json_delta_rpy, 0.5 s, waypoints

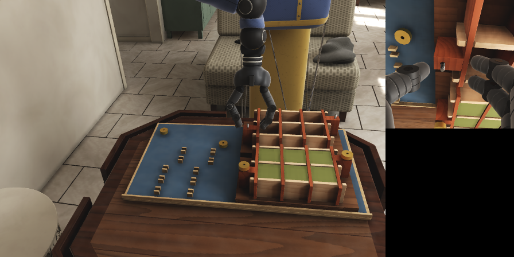R 837 -150 868, 32 -1 -95, 2 100 0, 54, tips 0 -39 176, 15 38 178, -15 38 178. Camera 1769 -151 1493, -81 -16 -57, -14 99 -8

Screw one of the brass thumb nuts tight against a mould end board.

{"arm": {"position": {"x": -0.2, "y": -47.2, "z": 34.4}, "rotation": {"roll": -6.2, "pitch": 10.7, "yaw": 37.7}, "grip": 0.19, "thumb": {"thumb_x": 0.0, "thumb_y": 11.8, "thumb_z": -1.8}, "index": {"index_x": 0.0, "index_y": -10.3, "index_z": -1.3}, "middle": {"middle_x": 0.0, "middle_y": -10.2, "middle_z": -1.3}}}
